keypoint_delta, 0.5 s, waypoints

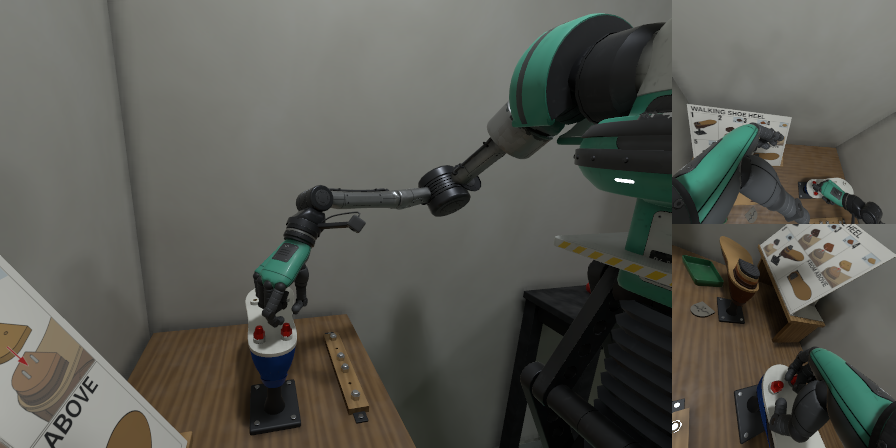R -78 302 512, 0 100 1, -51 1 -86, 15, tips 17 26 107, 17 68 108, 6 43 74, -10 41 65, -22 39 59. L -38 -151 229, -13 68 72, 85 -29 43, 96, tips 15 12 123, 21 -106 124, 4 -106 125, -13 -107 122, -28 -104 102. Base. Camera 494, 1 24 97, 100 -2 0

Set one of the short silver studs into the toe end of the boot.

R545493624510500482492500513t500500500i500500500m500500500r500500499l500500499 L500500500 B500500500
